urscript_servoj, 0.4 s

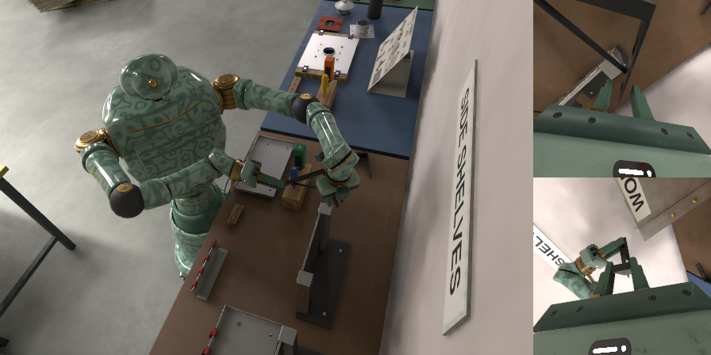R joints 110 -1 -104 108 33 -74 52, 480 200 356, 74 64 -21, -36 11 -93, 27. L joints 107 33 -83 55 140 -137 61, 602 319 329, -4 5 -100, 22 97 4, 32. Torso joints 320. Base. Camera 1061 -112 1273, -55 25 -80, 51 86 -7
servoj([1.9170, -0.0164, -1.8093, 1.8789, 0.5823, -1.2923, 0.9093]) # right
rq_move(192) # right
servoj([1.8650, 0.5779, -1.4478, 0.9636, 2.4380, -2.3966, 1.0692]) # left
rq_move(182) # left
set_torso([0.320])
set_base([0.000, 0.000, 0.0000])

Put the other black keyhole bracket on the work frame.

servoj([1.9129, 0.0034, -1.7899, 1.9073, 0.6107, -1.3207, 0.9310]) # right
rq_move(255) # right
servoj([1.9059, 0.3910, -1.4042, 0.5574, 2.3754, -2.4403, 0.8660]) # left
set_base([0.000, 0.000, -0.0002])
